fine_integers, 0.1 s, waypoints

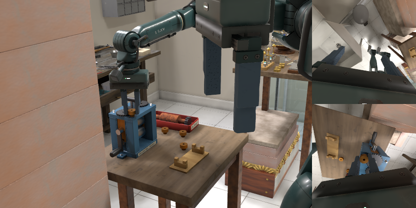R 542 -273 161, 0 0 -100, 98 -22 0, 25. L 455 382 414, 0 0 -100, 0 -100 0, 110. Base. Camera 577 769 561, -10 -93 -35, -99 12 -4
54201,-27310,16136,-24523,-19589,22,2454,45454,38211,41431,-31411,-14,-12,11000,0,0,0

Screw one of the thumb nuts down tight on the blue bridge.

54315,-27367,16186,-24762,-19287,-25,0,45473,38204,41423,-31410,-11,-8,11000,-39,-18,-6
